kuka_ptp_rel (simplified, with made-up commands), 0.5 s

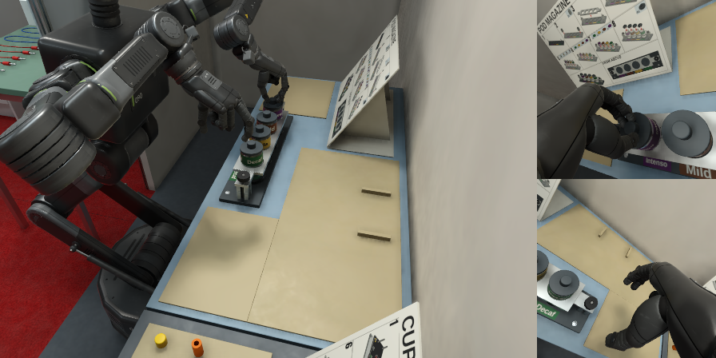R joints 119 53 -81 139 -98 94 -96, 369 -161 210, 0 0 -100, 100 0 0, 80, tips 15 -1 125, 24 95 125, 6 94 125, -10 40 66, -21 39 59. L joints 123 39 -108 135 73 -97 124, 396 163 122, 0 2 -100, -86 -51 -1, 14, tips 16 -31 124, 23 -61 125, 6 -60 125, -10 -43 56, -22 -41 51. Torso joints 224. Base. Camera 630 -805 660, -19 74 -65, 97 25 0

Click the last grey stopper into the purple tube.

R: PTP_REL {A1 0.01, A2 -0.04, A3 0.00, A4 -0.06, A5 0.01, A6 0.01, A7 -0.03}
R: GRIP(80.7)
L: PTP_REL {A1 -0.53, A2 0.03, A3 -0.30, A4 0.06, A5 -0.70, A6 0.11, A7 0.21}
L: GRIP(0.1)
